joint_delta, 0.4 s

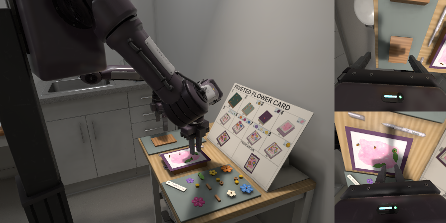R joints 27 25 -46 77 -75 -53 25, 434 -138 64, 1 0 -100, 100 -6 1, 23. L joints 26 17 -35 72 -83 -62 91, 457 126 87, 0 0 -100, -31 -95 0, 110. Torso joints 919. Base. Camera -127 -729 567, 55 75 -37, 79 -61 -6

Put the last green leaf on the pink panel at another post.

R388628560620529535580500 L501500500498501500498500 B500500500
